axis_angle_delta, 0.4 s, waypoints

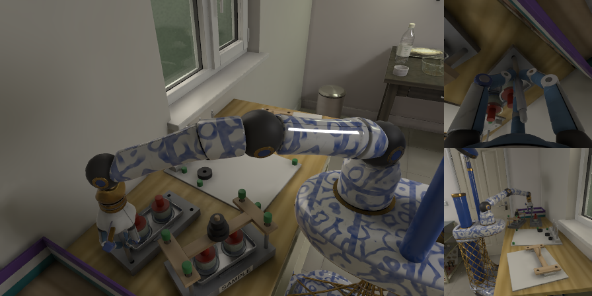R 583 406 120, 12 0 -99, 99 8 12, 7, tips 0 -12 146, 9 5 146, -11 6 146. Base. Camera 103 690 744, 41 -71 -58, -88 -47 -5

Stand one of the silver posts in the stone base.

position: 0.0 -0.2 -0.6; gripper: 0.0; thumb: 0.0 0.7 -0.4; index: -1.0 -0.4 -0.5; middle: 1.0 -0.6 -0.6
base: 0.0 0.0 0.0
